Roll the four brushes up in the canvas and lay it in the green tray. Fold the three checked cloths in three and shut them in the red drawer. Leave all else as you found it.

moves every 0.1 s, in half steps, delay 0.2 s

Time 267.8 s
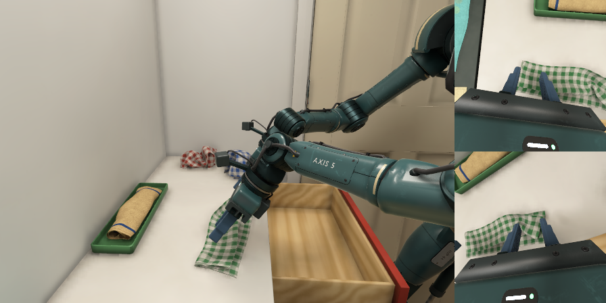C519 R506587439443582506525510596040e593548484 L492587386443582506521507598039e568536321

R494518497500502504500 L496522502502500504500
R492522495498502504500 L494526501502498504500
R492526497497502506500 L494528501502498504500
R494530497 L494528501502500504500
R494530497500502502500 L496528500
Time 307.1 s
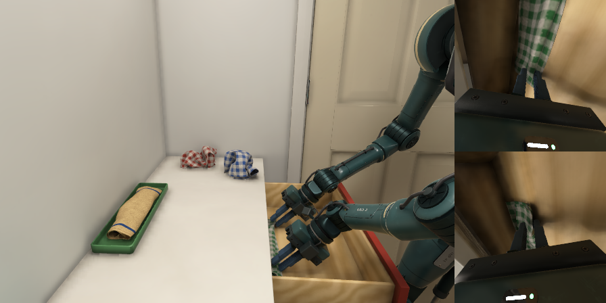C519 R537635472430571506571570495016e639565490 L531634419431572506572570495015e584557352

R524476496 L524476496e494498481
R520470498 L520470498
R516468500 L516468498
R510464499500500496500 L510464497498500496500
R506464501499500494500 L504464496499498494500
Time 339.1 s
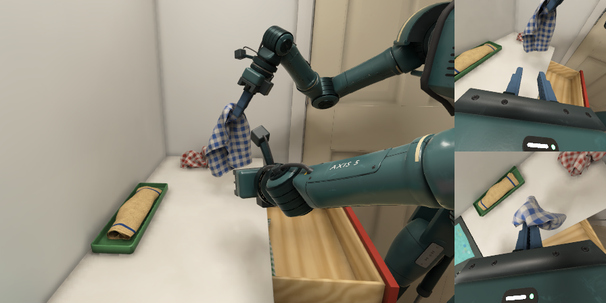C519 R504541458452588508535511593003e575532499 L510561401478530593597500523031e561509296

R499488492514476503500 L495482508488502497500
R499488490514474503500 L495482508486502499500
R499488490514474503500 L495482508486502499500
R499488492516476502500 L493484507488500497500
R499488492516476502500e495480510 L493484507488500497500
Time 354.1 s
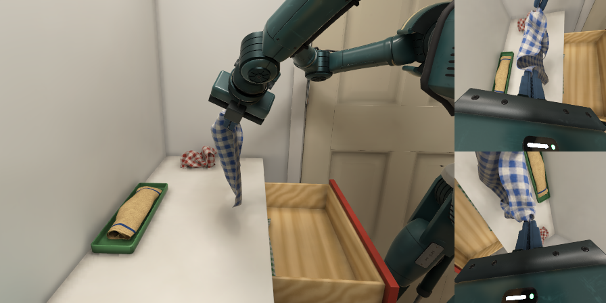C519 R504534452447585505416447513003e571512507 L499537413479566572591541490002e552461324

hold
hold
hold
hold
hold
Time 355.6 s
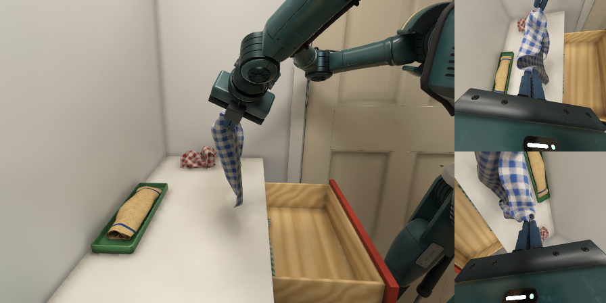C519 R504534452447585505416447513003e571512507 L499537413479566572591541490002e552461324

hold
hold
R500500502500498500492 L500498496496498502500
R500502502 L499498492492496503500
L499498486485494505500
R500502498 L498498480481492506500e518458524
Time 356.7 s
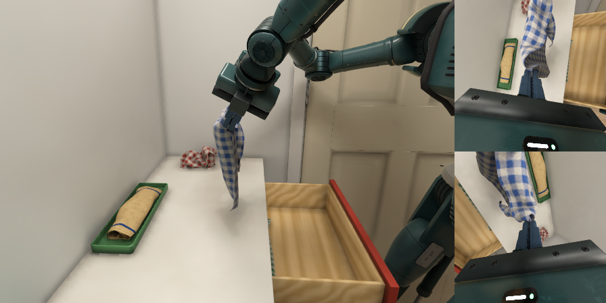C519 R504534451448585505416448511003e571512507 L499536407470575559589544490002e556451329

R498502496 L497498474477488508500e513480515
R498502496500498500500 L496498476477488508500e510482519
L496498476477486508500e510482523
R500502498 L496498476477486508500e510484525
L496498476477486508500e507486527
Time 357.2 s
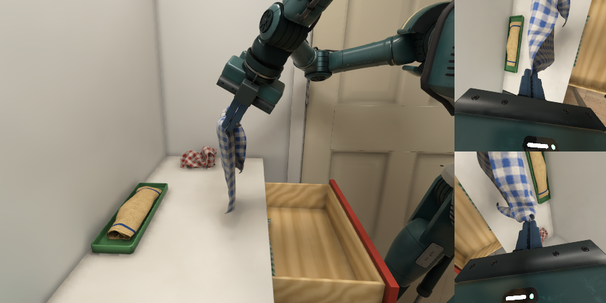C519 R503534450448585505415448509003e571512507 L498535400458583535587548490002e559445333

R500502498 L496498478479486506500e507488527
R500502498 L498498480481488506500e505490527
L498498484484492504500e504494520
R500500498 L497496488488494503500e503496514
Le501498508
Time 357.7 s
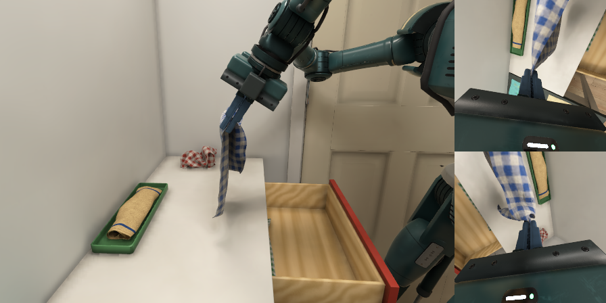C519 R503535450448585505415448509003e571512506 L497535393449585512585552491002e561442340

hold
hold
hold
hold
hold
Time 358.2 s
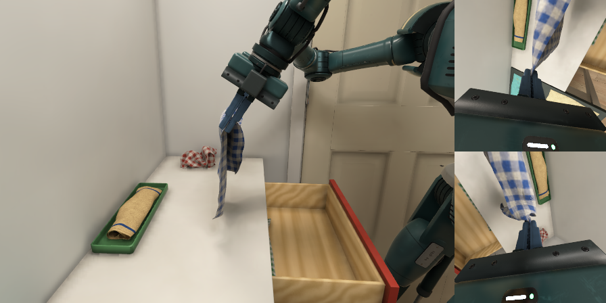C519 R503535450448585505415448509003e571512506 L497534392448585506585553490002e562441341

hold
hold
hold
hold
hold
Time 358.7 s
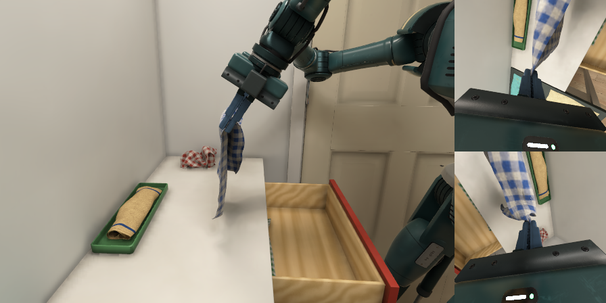C519 R503535450448585505415448509003e571512506 L497534392448585506585553490002e562441341

hold
hold
hold
hold
hold
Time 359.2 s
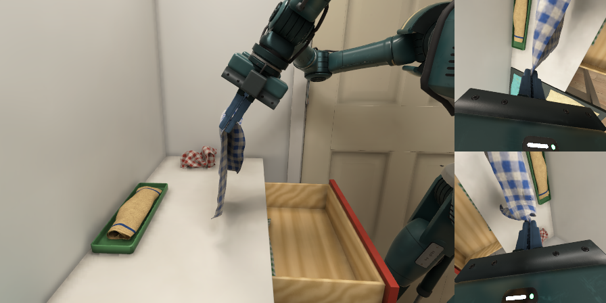C519 R503535450448585505415448509003e571512506 L497534392448585506585553490002e562441341

hold
hold
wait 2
R500502504
R501504506
R501504508
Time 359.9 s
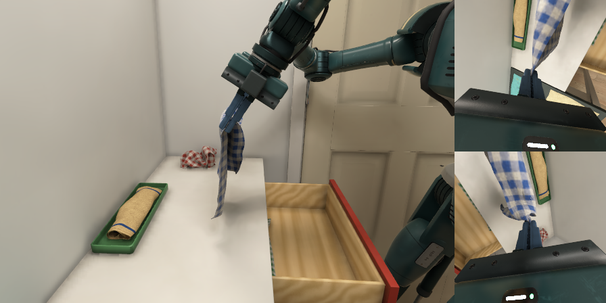C519 R503535450448585505415448509003e571512506 L497534392448585506585553490002e562441341

R501504508
R501504508
R501504508
R501504508
R501504510
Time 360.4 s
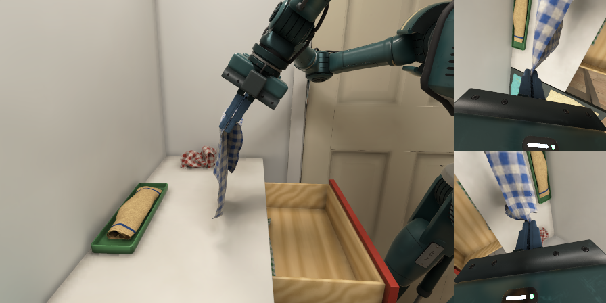C519 R504536452448585505415448509003e572512508 L497534392448585506585553490002e562441341

R501504510
R501504510
R501504508
R501504508
R499504510
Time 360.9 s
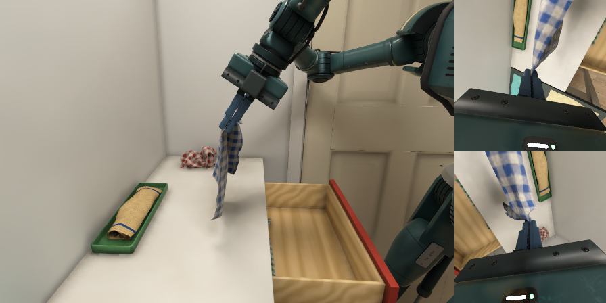C519 R504537454448585505415448509003e574513510 L497534392448585506585553490002e562441341

R499504510
R501504510
R501504510
R500498496
hold
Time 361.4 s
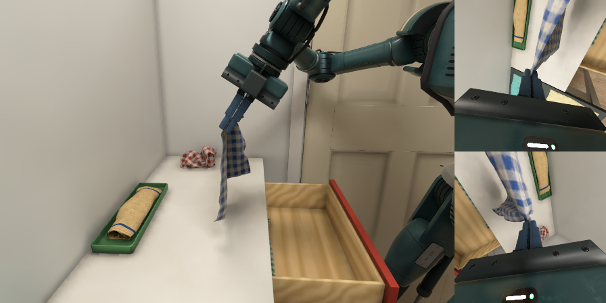C519 R504538457448585505415448509003e575513511 L497534392448585506585553490002e562441341

hold
hold
hold
hold
hold
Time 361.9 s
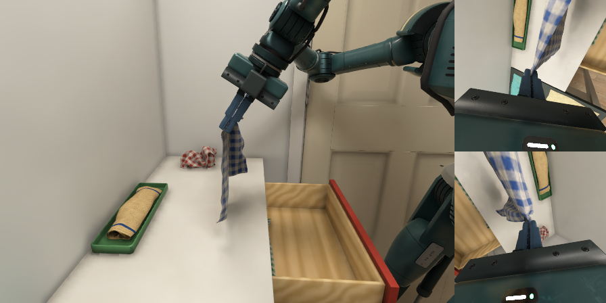C519 R504538456448585505415448509003e575513511 L497534392448585506585553490002e562441341

hold
hold
hold
hold
hold
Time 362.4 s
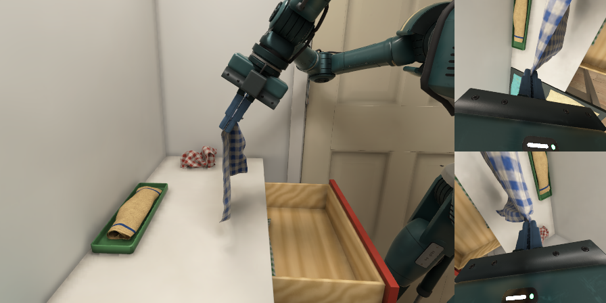C519 R504538456448585505415448509003e575513511 L497534392448585506585553490002e562441341

hold
hold
hold
hold
hold
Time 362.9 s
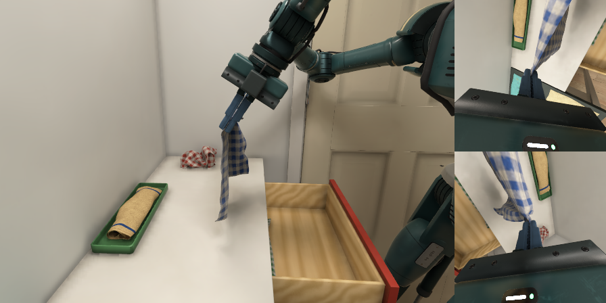C519 R504538456448585505415448509003e575513511 L497534392448585506585553490002e562441341

hold
hold
hold
hold
hold
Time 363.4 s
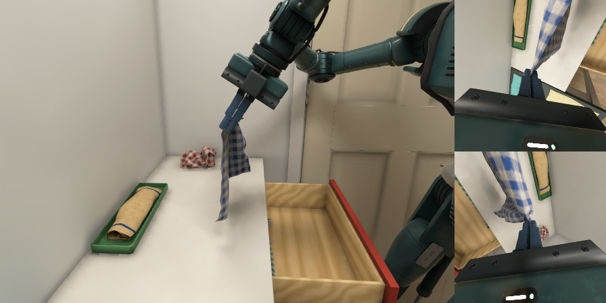C519 R504538456448585505415448509003e575513511 L497534392448585506585553490002e562441341

hold
hold
hold
hold
hold
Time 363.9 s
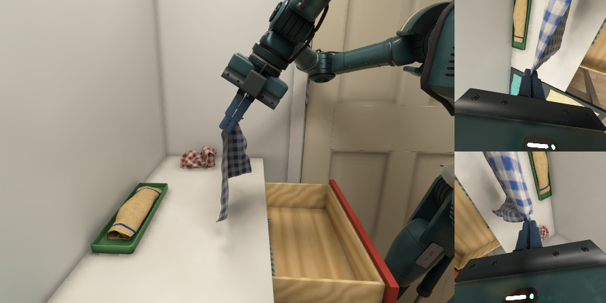C519 R504538456448585505415448509003e575513511 L497534392448585506585553490002e562441341

hold
hold
hold
hold
hold
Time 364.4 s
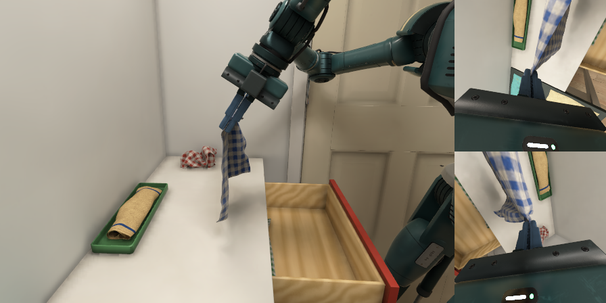C519 R504538456448585505415448509003e575513511 L497534392448585506585553490002e562441341

hold
hold
hold
hold
hold
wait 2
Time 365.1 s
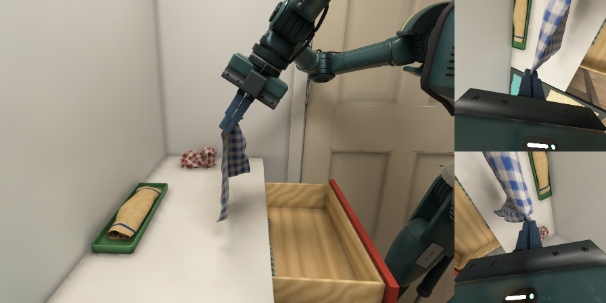C519 R504538456448585505415448509003e575513511 L497534392448585506585553490002e562441341

R502500500 L502500500498504500500
R504502498 L504498500496510500500e496508484
R509502495 L508500497492514501500e493512473
R511502493 L511502493488518503500e491512471
R515502491502500500500 L515502493488520503500e493512471
R519504492 L519502494488520501500e495514469
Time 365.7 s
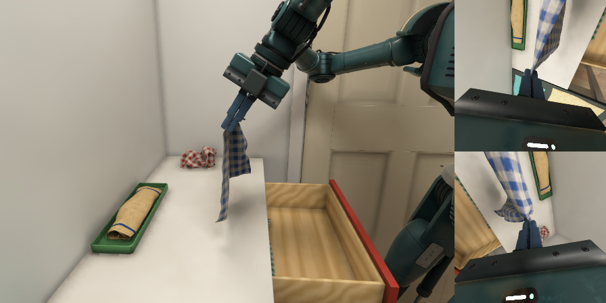C519 R505538455448585505415447509003e575513511 L498534391448585506583552481002e561442338

R523506492 L523502492490516501500e497514470
R527506491 L527504493494510501500e497514470
R531508489 L533506493e495514467
R535508489 L537508491e495516467
R537510489 L537508489e497518468
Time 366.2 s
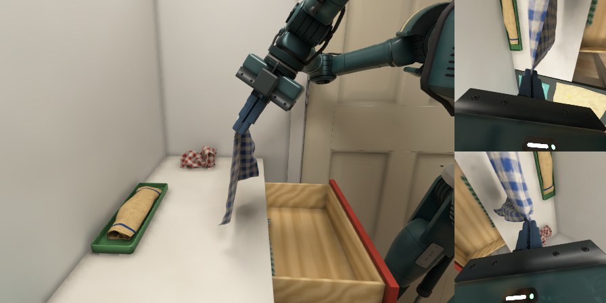C519 R512539453447585505416447509003e576514512 L504535389448585506579551465002e559446330

R537512491 L539510490e497522468
R537512491 L539510490500500498500e495524469
R539514490500502498500 L539512490e493528469
R539516490500500496500 L539516492498500496500e487540467
R539516490500500496500 L539516492e484558460
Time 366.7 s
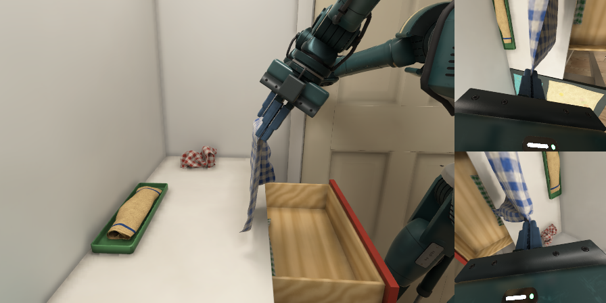C519 R522542450448585506416447509003e579516513 L515537387448585506579551465002e558451321

R537518491498500496500 L537516491500500496500e484568458
R537520491498500496500 L537518489500500496500e486572462
R535522493500500496500 L535522491e487572471
R531524493500500496500 L531524493498500498500e488568479
R527528495501500494500 L527526495499500494500e491558485
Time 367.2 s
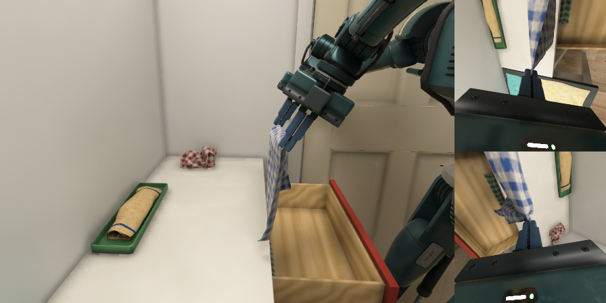C519 R532547448450587505414450510003e581519514 L525541384451587506580548465002e555467310

R520532496499500494500 L523530494499500494500e493548489
R514536497499500492500 L516534496499500494500e495542493
R508538499499500492500 L512536499499500492500e494534499
R502538498499500492500 L506536501499500492500e494524501
R496536500499500492500 L500536500499502492500e496516504
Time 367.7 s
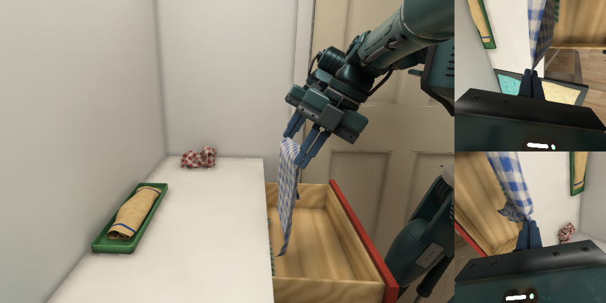C519 R539556447456590505411456510003e583523514 L532550383456589505583543465002e552482307

R490534501 L490534501499502492500
R482530502500500496500 L482528502501500494500
R474524503501500494500 L476522502500500496500
R470520503 L470520503498500496500
R465516505498500498500 L466516503
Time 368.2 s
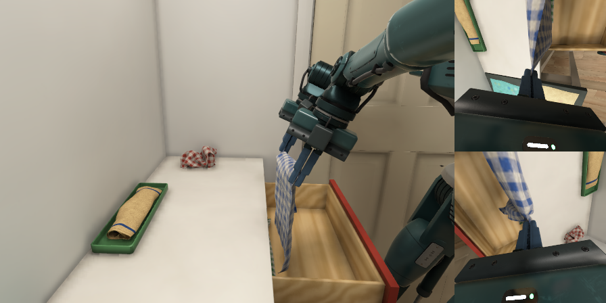C519 R536565447461592505409461510003e584526513 L530559383462592505586537464002e551488307

R461512506 L461512504500500500500
R459506504500500502500 L459508504
R457504504 L459504504500500502500
R459506506 L459504504e495496510
R459506506 L457506506e493498513
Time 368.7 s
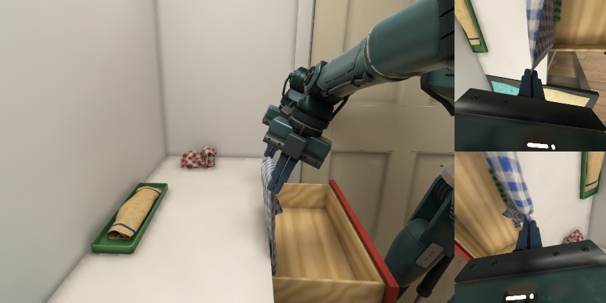C519 R525569448462592504408462510003e582527511 L519563384463593504586536464002e550490310

R459506506 L457506504500500502500e495502512
R459506504e487498489 L459508504
R461508504 L464508503
R463506505502500502500 L467504505
R476510502 L476508504
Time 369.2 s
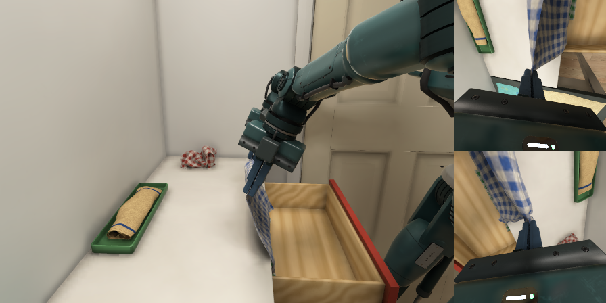C519 R514570449462592504408462510003e578527508 L508564386462592504586537464002e548491313

R482504502 L482506502
hold
L498500500
hold
hold
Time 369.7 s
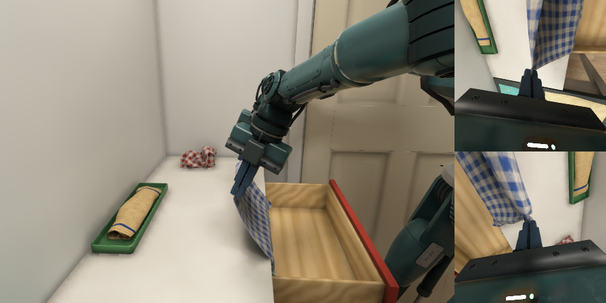C519 R508572450461592505408461510003e576526505 L503566386462592505586537464002e547492316

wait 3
R496502502 L496500502
R492504501 L490500503
R488506501 L484504502
R486508501 L480506502
R484510502 L478508502
R482512502 L476508502
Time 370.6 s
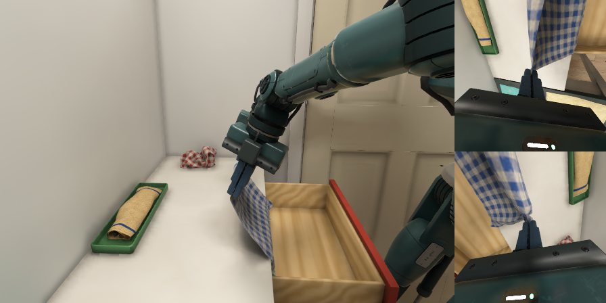C519 R507573450461592505408461510003e576526505 L501566387462592504586537464002e546492317

R480514502 L476510502
R482514502 L476512502
R484514502 L476514502
R484516502 L478516502
R482516502 L480518502
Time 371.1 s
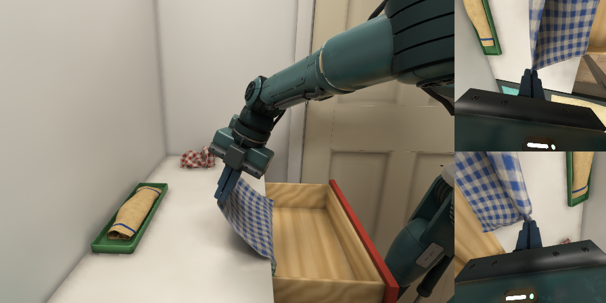C519 R502576451461592505408461510003e574527502 L494569387462592505586537464002e545494320

R484516502 L480518500
R486516503 L482516500
R488516503 L484514502
R490512501 L488512503
R492506499 L490508501
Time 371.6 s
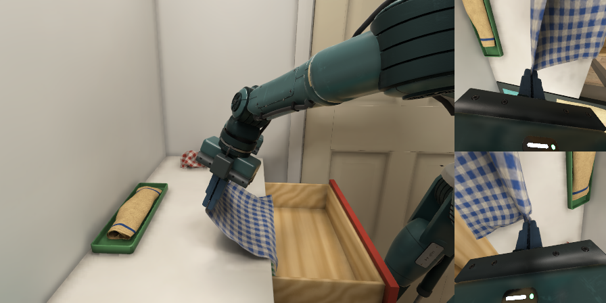C519 R497581451461592504408461510003e573528500 L488573388462592505586537464002e544498323

R496502502
hold
hold
R500500500
hold
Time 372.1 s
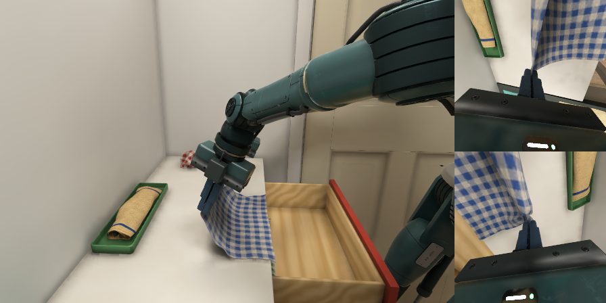C519 R496583451461592505409461510003e572529498 L486575388462592505586537464002e544499325

hold
R504498500 L506496501
R508496501 L512492501
R510494501 L520490500
R514494499 L526488497
R518494498 L529486495
R518494498 L533488495
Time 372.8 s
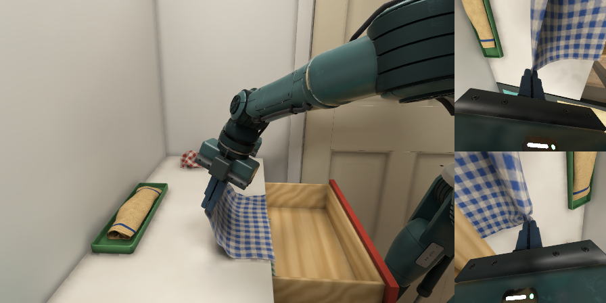C519 R497582452461592505409461510003e573529499 L489574389462592505586538464002e544498323

R520494498500500498500e502500504 L535492495500500498500e506486484
R522496496e507498511 L534494497
R524500498500500498500 L534498497498500498500
R524502498 L535502495498500496500
R522506496498500498500 L535506495
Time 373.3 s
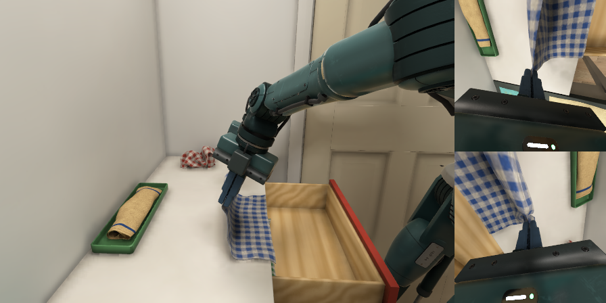C519 R502580451462592505408461510003e575529502 L498571387462592505586537464002e546495319

R522508496 L534510497
R522510498 L532514497
R522510498 L532516497
R522512498 L532518497
R522514498 L532518497
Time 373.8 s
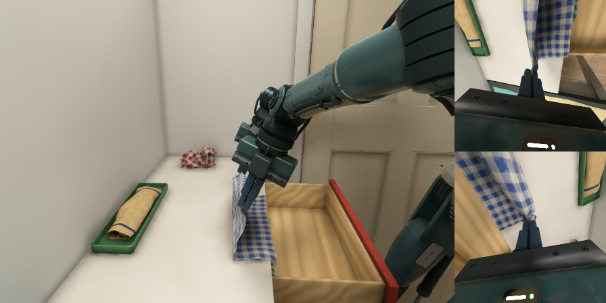C519 R509582450463593504408462510003e578530505 L507573386463593504586536464002e547496316

R522514498 L532518497
R522512496 L530520497e503508494
R520514498 L530520497e503508494
R520516498 L530520497e505520492
R520516498 L530522497e509536489
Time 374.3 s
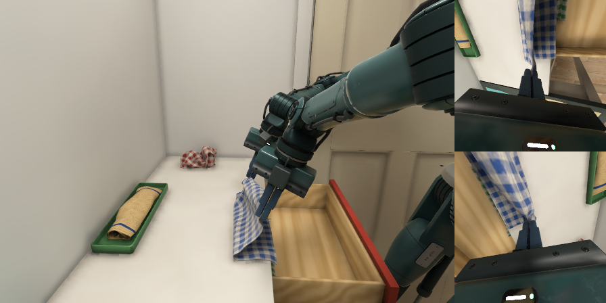C519 R515585449463593504408463510003e581532506 L516578385463593504586536464002e548499314

R520514498 L528522497e511540487
R518514498 L528524497e513542487
R518516498 L528524497e515546489
R520516498 L526524497e515540489
R520516498 L526524497e513532491
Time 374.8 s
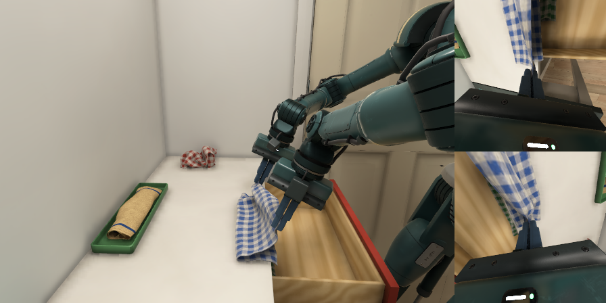C519 R521589449463593504408463510003e584534508 L524584385464593504586536464002e550508311

R516516500 L526522497e513530493
R514514499 L524520498e515532493
R512510499 L518516498e511524495
R510508499 L512512497
hold
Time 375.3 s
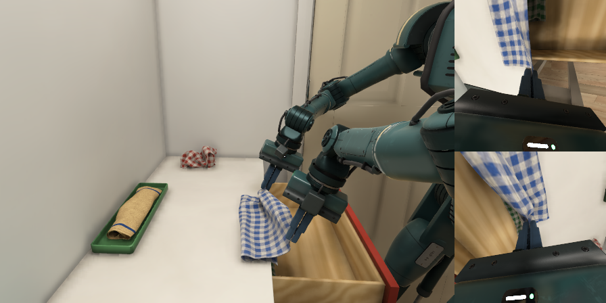C519 R526593448463593504408463510003e586536508 L531590384464593505586536464002e554518309

hold
hold
hold
R498500502500500496500 L496498502500500496500
R498500502499500492500 L492496501499500492500
R496500502499500488500 L486496501497502488500
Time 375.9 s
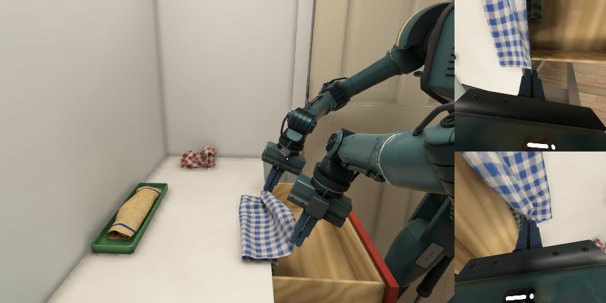C519 R527594448463593504408463510003e587536509 L533592384464593505586536464002e555519309

R496502500500500484500 L482496498498500484500
R494502499498500480500 L480496498498500480500
R494500501498500478500 L478498500498500480500
R492500501498500478500 L478500502498500480500
R494504501498500480500 L478500502498500480500
